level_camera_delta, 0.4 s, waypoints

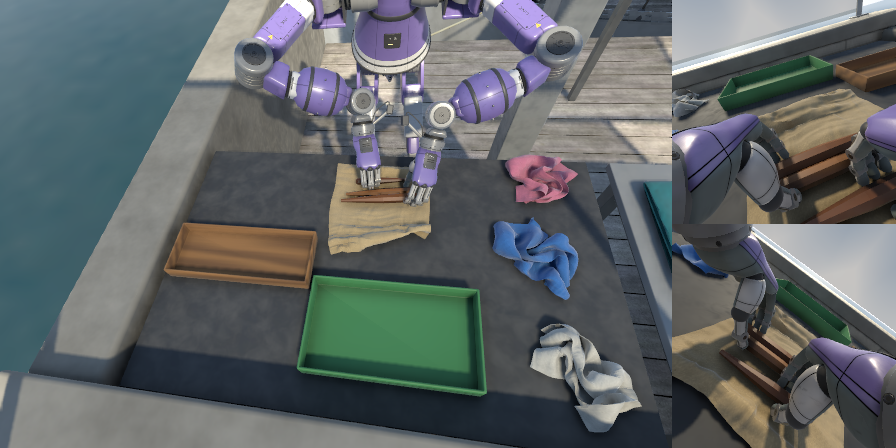R 25 830 664, 4 100 -8, 6 -9 -99, 23, tips 15 29 124, 21 67 125, 4 67 125, -12 66 121. L 117 822 601, -32 95 -1, 3 2 100, 44, tips 15 -17 124, 21 -75 125, 4 -77 125, -13 -76 122. Base. Camera 1647, -9 85 52, 99 11 0

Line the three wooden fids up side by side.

R500501500500500500478t501511497i500493498m500496499r500496500 L500500500500500500485t500495500i500503500m500501499r500502499
